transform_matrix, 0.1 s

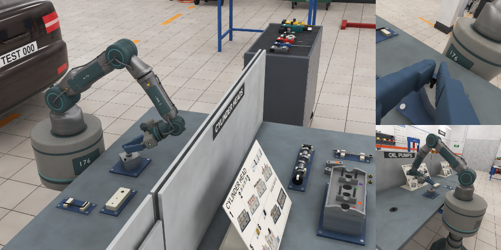R 383 79 119, -63 -65 -41, -72 69 2, 7. Base. Camera 1766 -833 1076, -65 60 -46, 70 72 -4
matrix: -0.274 -0.724 -0.634 0.383 -0.311 0.690 -0.653 0.079 0.910 0.018 -0.415 0.119; gripper: 0.007
base: 0.000 0.000 0.000

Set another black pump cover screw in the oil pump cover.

matrix: -0.174 -0.816 -0.551 0.372 -0.294 0.577 -0.762 0.090 0.940 0.030 -0.341 0.122; gripper: 0.000
